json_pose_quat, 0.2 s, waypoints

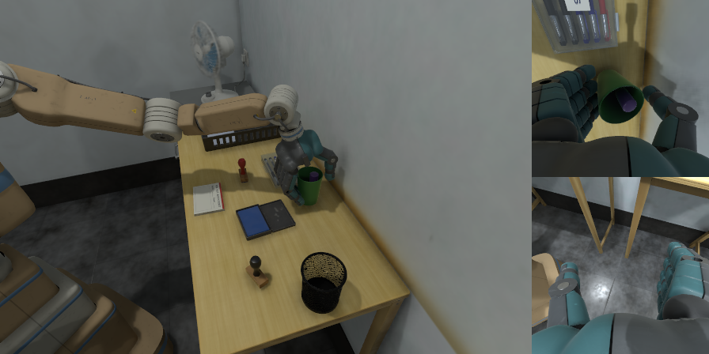R 613 -325 -17, 38 65 -66, 88 -48 3, 156, tips 0 -96 181, 43 93 184, 14 93 184, -14 93 184, -43 93 184. L 662 617 72, 25 21 -94, 71 62 33, 84, tips 0 56 181, 43 -53 184, 14 -53 184, -14 -53 184, -43 -53 184. Camera 872 -4 614, -39 67 -63, 88 48 -4
{"right": {"position": [0.613, -0.325, -0.017], "rotation": [0.199, -0.781, -0.470, -0.361], "gripper": 0.156, "thumb": [0.000, -0.096, 0.181], "index": [0.043, 0.093, 0.184], "middle": [0.014, 0.093, 0.184], "ring": [-0.014, 0.093, 0.184], "little": [-0.043, 0.093, 0.184]}, "left": {"position": [0.662, 0.617, 0.072], "rotation": [0.072, 0.406, 0.898, 0.151], "gripper": 0.084, "thumb": [0.000, 0.056, 0.181], "index": [0.043, -0.053, 0.184], "middle": [0.014, -0.053, 0.184], "ring": [-0.014, -0.053, 0.184], "little": [-0.043, -0.053, 0.184]}}

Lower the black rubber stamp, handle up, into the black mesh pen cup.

{"right": {"rotation": [0.199, -0.780, -0.470, -0.362]}, "left": {"position": [0.658, 0.614, 0.086], "gripper": 0.085, "thumb": [0.000, 0.057, 0.181], "index": [0.043, -0.054, 0.184], "middle": [0.014, -0.054, 0.184], "ring": [-0.014, -0.054, 0.184], "little": [-0.043, -0.054, 0.184]}}
